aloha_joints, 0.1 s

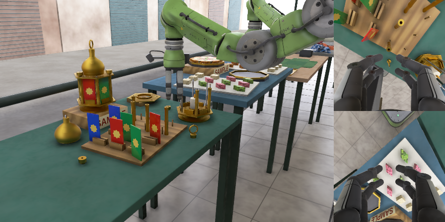R joints 40 -18 78 53 119 149 26, 392 -460 203, 0 0 -100, 61 79 0, 28, tips 19 -22 146, 18 22 146, -18 22 146, -18 -22 146. L joints -10 -23 70 65 123 145 -102, 453 126 163, 0 -1 -100, 57 -82 1, 28, tips 18 22 146, 18 -22 146, -18 -22 146, -18 22 146. Torso joints 795. Base. Camera -38 878 422, 54 -77 -34, -82 -57 0
[-0.182, -0.404, 1.213, 1.137, 2.143, 2.533, -1.789, 0.22, 0.018, 0.022, 0.146, 0.018, -0.022, 0.146, -0.018, -0.022, 0.146, -0.018, 0.022, 0.146, 0.701, -0.315, 1.361, 0.929, 2.073, 2.602, 0.459, 0.23, 0.019, -0.022, 0.146, 0.018, 0.022, 0.146, -0.018, 0.022, 0.146, -0.018, -0.022, 0.146, 0.795, 0.000, 0.000, 0.000]

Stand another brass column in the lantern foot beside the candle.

[-0.166, -0.383, 1.157, 1.144, 2.174, 2.486, -1.761, 0.22, 0.018, 0.022, 0.146, 0.018, -0.023, 0.146, -0.018, -0.021, 0.146, -0.018, 0.022, 0.146, 0.701, -0.315, 1.361, 0.929, 2.073, 2.602, 0.459, 0.23, 0.018, -0.023, 0.146, 0.018, 0.023, 0.146, -0.018, 0.023, 0.146, -0.018, -0.022, 0.146, 0.795, 0.000, 0.000, 0.000]
